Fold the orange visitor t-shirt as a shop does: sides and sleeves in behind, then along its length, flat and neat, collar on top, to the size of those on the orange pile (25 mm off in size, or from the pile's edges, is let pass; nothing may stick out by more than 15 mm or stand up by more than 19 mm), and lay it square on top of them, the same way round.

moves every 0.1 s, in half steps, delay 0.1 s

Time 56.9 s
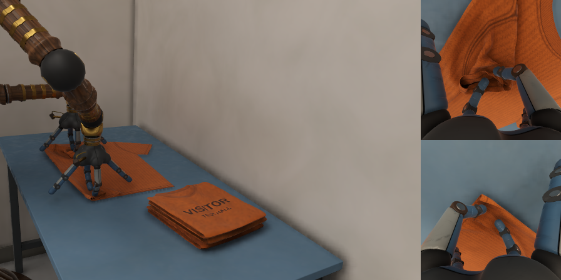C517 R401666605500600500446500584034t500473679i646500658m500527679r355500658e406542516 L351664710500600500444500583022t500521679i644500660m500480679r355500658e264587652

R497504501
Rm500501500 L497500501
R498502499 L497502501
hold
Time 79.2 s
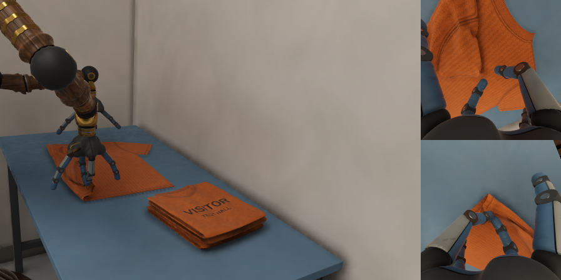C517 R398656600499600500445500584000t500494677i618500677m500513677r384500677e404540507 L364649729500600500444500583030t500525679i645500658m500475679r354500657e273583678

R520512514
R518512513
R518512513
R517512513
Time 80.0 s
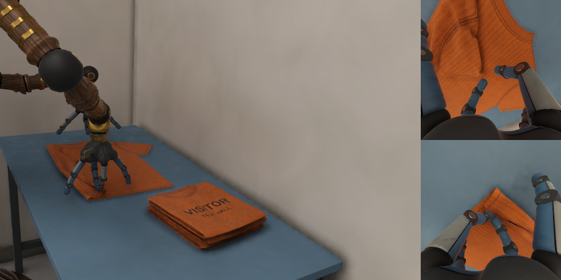C517 R407663606499600500445500584000t500494677i618500677m500513677r384500677e406542515 L364649729500600500444500583030t500525679i645500658m500475679r354500657e273583678

R501500503501502498500
hold
R496498499 L496498499
hold
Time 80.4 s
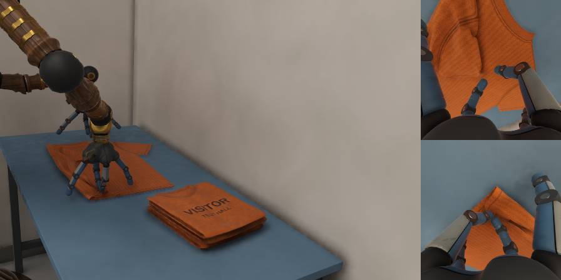C517 R408664607500600500446500584000t500494677i618500677m500513677r384500677e406543515 L364649729500600500444500583030t500525679i645500658m500475679r354500657e273583678

hold
R502492501
R504484500500498500500
R505482498
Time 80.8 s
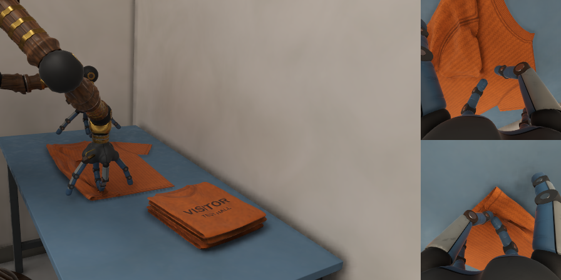C517 R408663607500600500446500584000t500494677i618500677m500513677r384500677e406543515 L364649729500600500444500583030t500525679i645500658m500475679r354500657e273583678

R505484498
hold
hold
hold
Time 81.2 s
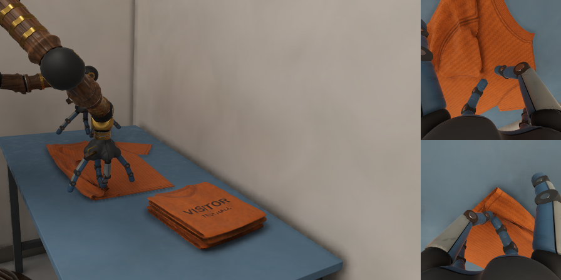C517 R410660607500600500445500584000t500494677i618500677m500513677r384500677e407541514 L364649729500600500444500583030t500525679i645500658m500475679r354500657e273583678

R497498501498502499500
R497496501t500519485i505500497m500470478r494500498
Rt500501495i515500491m500490492r481500490
R500496500t500485501i521500486m500508501r478500487
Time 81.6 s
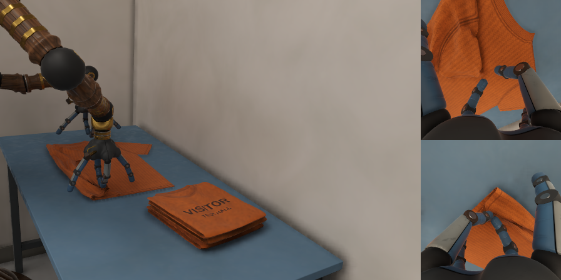C517 R410660607500600499446501584000t500494677i620500675m500513676r380500675e407541515 L364649729500600500444500583030t500525679i645500658m500475679r354500657e273583678

R500494500t500482502i519500487m500513503r482500488
R501494503t500483503i515500489m500516505r487500489
R503494503t500493501m500508502r492500493
R503492503m500502501
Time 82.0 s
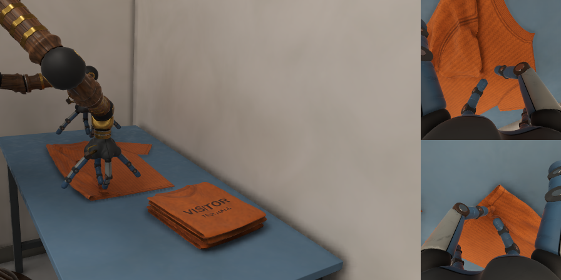C517 R410659607500600499446501584028t500476678i642500661m500523678r359500662e407541515 L364649729500600500444500583030t500525679i645500658m500475679r354500657e273583678

R503490503t500501500i501500499m500499500
R501488503r499500499
R501484503t500501500
R501480503
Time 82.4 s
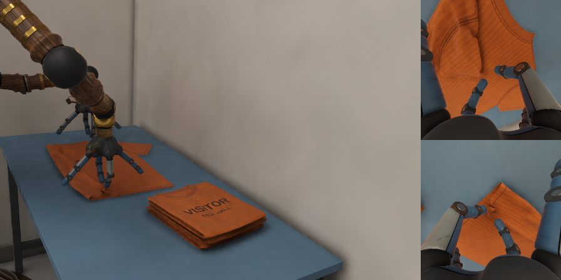C517 R411657608500600499446501584031t500475679i646500658m500525679r355500658e408540515 L364649729500600500444500583030t500525679i645500658m500475679r354500657e273583678

R500478500
R498476499
R494472498
R489470494
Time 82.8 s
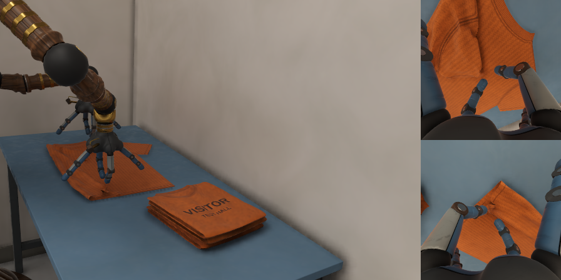C517 R412653608500600500446500584030t500475679i646500657m500525679r354500657e409538514 L364649729500600500444500583030t500525679i645500658m500475679r354500657e273583678

R484470492
R482470491
R488480493
hold
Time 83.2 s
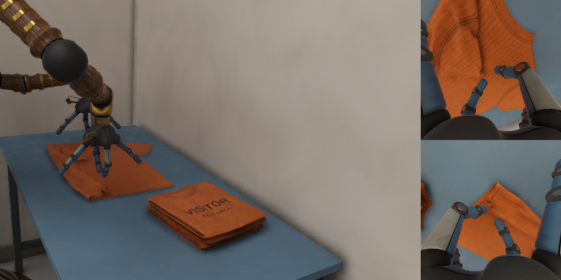C517 R409646606500600500446500584030t500475679i646500657m500525679r354500657e410535511 L364649729500600500444500583030t500525679i645500658m500475679r354500657e273583678

hold
hold
R482518513
R467538524
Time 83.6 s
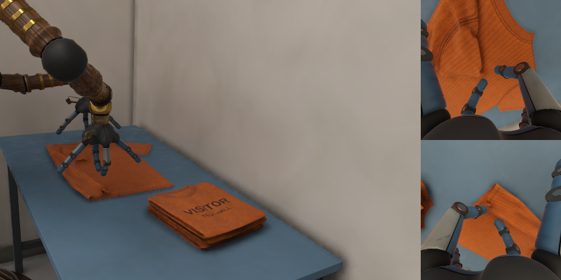C517 R408646606500600500446501584030t500475679i646500657m500525679r354500657e409536511 L364649729500600500444500583030t500525679i645500658m500475679r354500657e273583678

R465542525500500500500
R469538520
R477534517
R482530513
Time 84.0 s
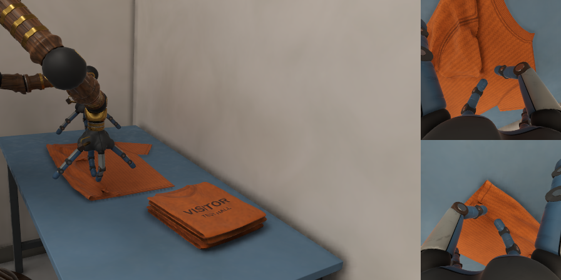C517 R402654611500600499446500584030t500475679i646500657m500525679r354500657e407542516 L364649729500600500444500583030t500525679i645500658m500475679r354500657e273583678

R486528510
R489526507
R490522503
R490520503
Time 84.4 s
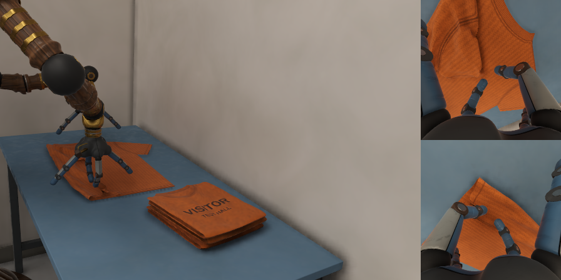C517 R399662613500600499446500584030t500475679i646500657m500525679r354500657e405546520 L364649729500600500444500583030t500525679i645500658m500475679r354500657e273583678

R495514502
R500506500
R507502498
R514502497
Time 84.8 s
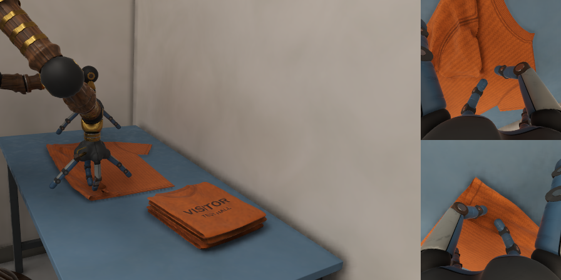C517 R399665614500600499446500584030t500475679i646500657m500525679r354500657e404548521 L364649729500600500444500583030t500525679i645500658m500475679r354500657e273583678

R519500494
R522498493
R522500493
R519500494
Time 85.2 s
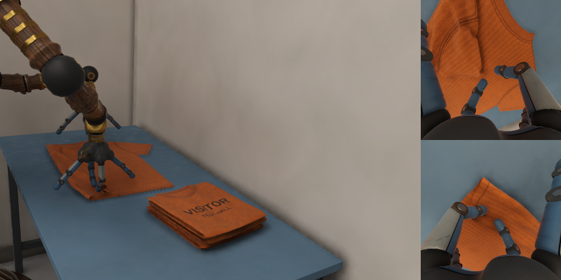C517 R403665613500600499446500584030t500475679i646500657m500525679r354500657e405546521 L364649729500600500444500583030t500525679i645500658m500475679r354500657e273583678

R520500493
R520500493
R520500493
R521500491
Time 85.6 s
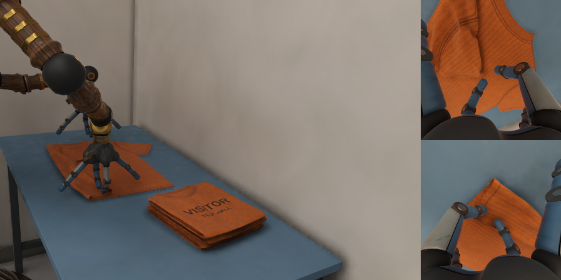C517 R408666611500600500446500584030t500475679i646500657m500525679r354500657e406545520 L364649729500600500444500583030t500525679i645500658m500475679r354500657e273583678

R521500491
R520498493
R521498495
R521500495
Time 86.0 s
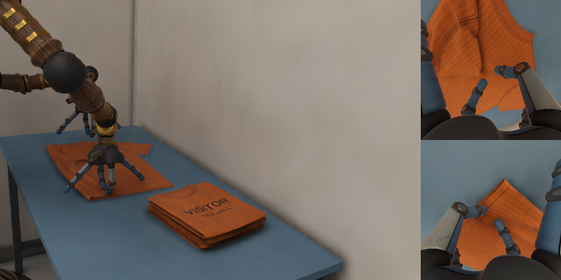C517 R413666610500600500446500584030t500475679i646500657m500525679r354500657e407544519 L364649729500600500444500583030t500525679i645500658m500475679r354500657e273583678

R517500494
R513498494
R506494496
R500490496
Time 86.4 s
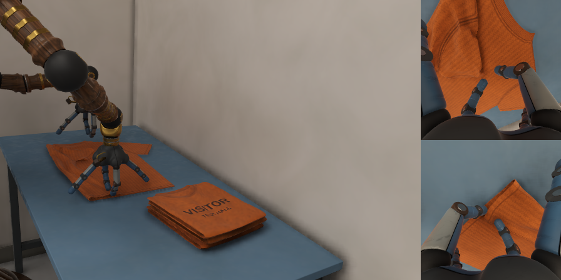C517 R417666608500600499446500584030t500475679i646500657m500525679r354500657e407543519 L364649729500600500444500583030t500525679i645500658m500475679r354500657e273583678

R496482494
R494474493
R492468493
R489468494
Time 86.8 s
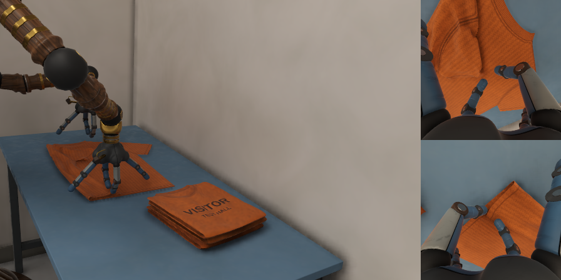C517 R417662607500600500446500584030t500475679i646500657m500525679r354500657e408541517 L364649729500600500444500583030t500525679i645500658m500475679r354500657e273583678

R491480496
hold
hold
R498498499
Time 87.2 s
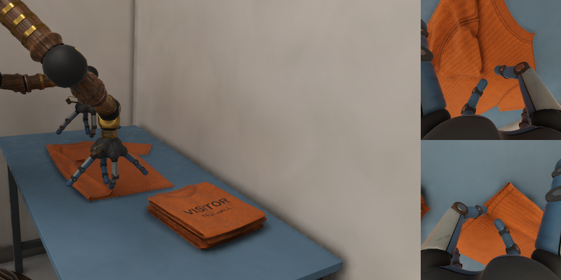C517 R416658606500600500446500584030t500475679i646500657m500525679r354500657e408539515 L364649729500600500444500583030t500525679i645500658m500475679r354500657e273583678

R494498498
R477498493
R460498487502500501500
R454500485
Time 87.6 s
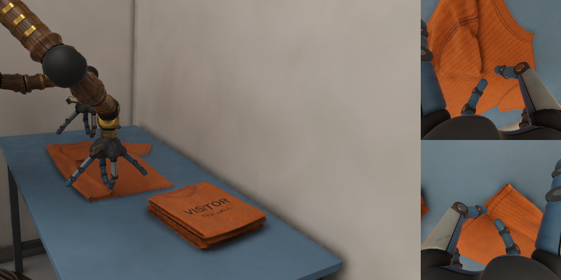C517 R414658606500600500446500584030t500475679i646500657m500525679r354500657e408539514 L364649729500600500444500583030t500525679i645500658m500475679r354500657e273583678

R456502486
R456506486
R458510486
R464516488
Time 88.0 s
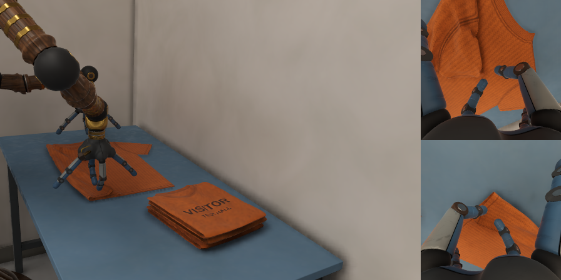C517 R404659602500600501446499584030t500475679i646500657m500525679r354500657e405541509 L364649729500600500444500583030t500525679i645500658m500475679r354500657e273583678

R471520491
R481518493
R489516494
R493516497
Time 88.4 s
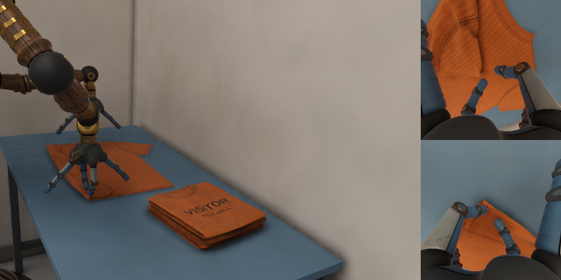C517 R398664600500600500446499584030t500475679i646500657m500525679r354500657e402544508 L364649729500600500444500583030t500525679i645500658m500475679r354500657e273583678

R496516499
R498508499
hold
hold
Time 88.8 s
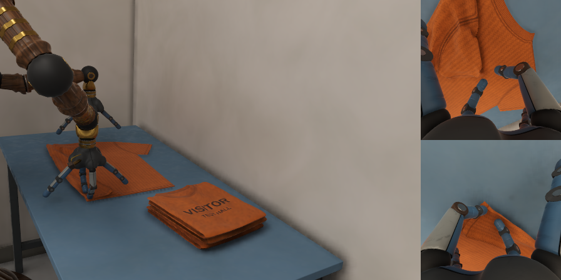C517 R398666600499600500446499584030t500475679i646500657m500525679r354500657e401545509 L364649729500600500444500583030t500525679i645500658m500475679r354500657e273583678

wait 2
R498500499
R498502499
R497502501
R497502501
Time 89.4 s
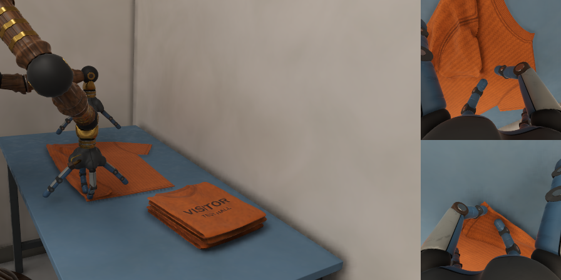C517 R398667600499600500446499584030t500475679i646500657m500525679r354500657e401545509 L364649729500600500444500583030t500525679i645500658m500475679r354500657e273583678

R498502499t500500501
R498502499
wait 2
R494502498
R491502496t500498501
R489502494
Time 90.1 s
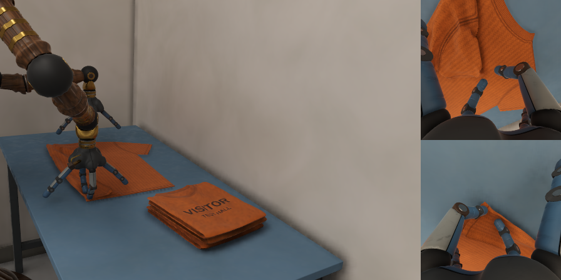C517 R398667600500600500446500584029t500476679i646500657m500525679r354500657e401545509 L364649729500600500444500583030t500525679i645500658m500475679r354500657e273583678

R489502494
R489502494t500498500
R489502494t500497500
R489502494
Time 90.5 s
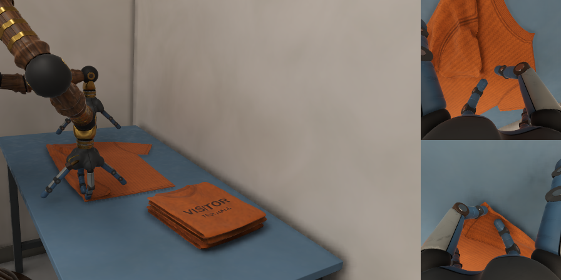C517 R396667599500600500446500584029t500476679i646500657m500524679r354500657e400545508 L364649729500600500444500583030t500525679i645500658m500475679r354500657e273583678

R488502493m501501500
R488502493t500498501
R489502494
Rt500498501
